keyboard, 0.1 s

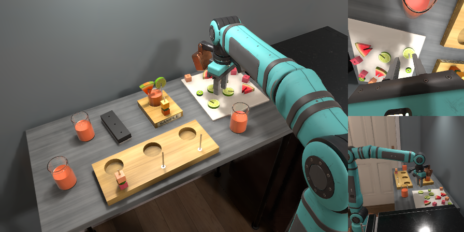R 136 651 795, -1 100 0, -65 -1 -76, 34. Base. Camera 1625, -3 70 71, 100 5 0

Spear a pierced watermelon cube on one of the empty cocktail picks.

> d19 f5 w20 q1
